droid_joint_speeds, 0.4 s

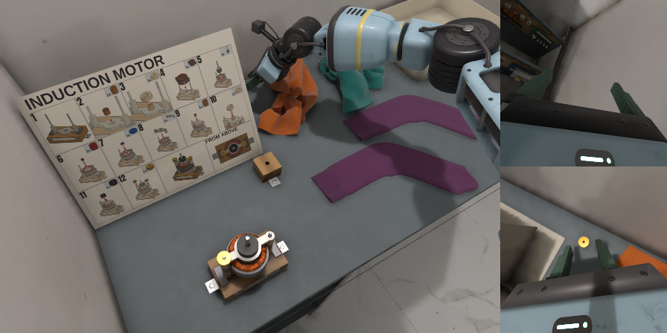R joints 101 84 -93 65 -75 37 -13, 515 -731 878, 59 -11 -80, -21 -98 -1, 43. L joints -37 7 -8 127 -1 -25 0, 172 197 652, 63 -16 -76, 18 98 -6, 110. Torso joints 415. Base. Camera 411 -63 1507, 8 -54 -84, -99 -15 0

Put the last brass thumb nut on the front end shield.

[-0.19, -0.23, 0.01, -0.31, 0.26, -0.13, -0.23, 0.68, 0.00, 0.00, 0.00, 0.00, 0.00, 0.00, 0.00, 0.00, 0.000, 0.000, 0.000, 0.000]
